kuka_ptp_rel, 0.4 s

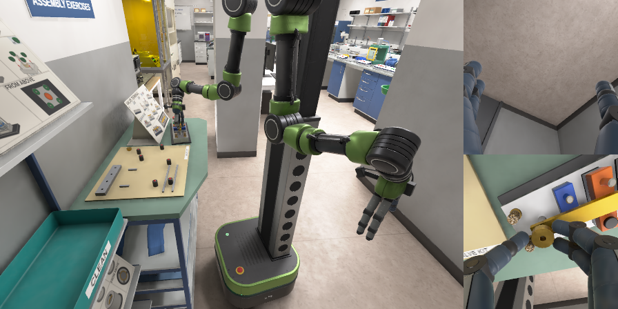R joints 47 1 90 37 -108 70, 373 -439 101, 0 0 -100, -35 -94 0, 26, tips 0 -22 146, 12 21 147, -12 21 147. L joints 100 0 110 -44 -108 -94, -59 576 210, -4 6 -100, -95 -33 2, 126, tips 0 75 145, 12 -74 147, -12 -74 147. Torso joints 834. Base. Camera 447 871 649, -26 -82 -51, -96 29 2

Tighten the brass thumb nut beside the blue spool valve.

R: PTP_REL {A1 0.11, A2 -0.10, A3 0.14, A4 0.21, A5 0.48, A6 0.68}
R: GRIP(19.2)
R: SET_thumb({thumb_x 0.0, thumb_y 4.9, thumb_z -0.1})
R: SET_index({index_x 0.0, index_y -4.6, index_z 0.1})
R: SET_middle({middle_x 0.0, middle_y -4.1, middle_z 0.0})
